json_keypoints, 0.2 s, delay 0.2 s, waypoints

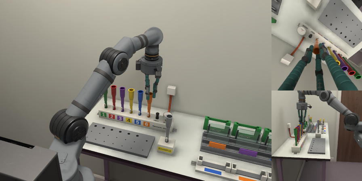R 642 -134 1002, 3 0 -100, -98 21 -3, 25. Base. Camera -390 -394 1641, 82 27 -50, 32 -95 2
{"arm": {"points": [638.2, -134.3, 1122.2, 664.0, -139.1, 1003.0, 620.4, -129.8, 1001.6]}, "base": [0.0, 0.0, 0.000]}

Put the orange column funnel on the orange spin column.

{"arm": {"points": [643.6, -136.9, 1113.3, 660.2, -139.7, 993.3, 627.1, -132.6, 993.3]}}
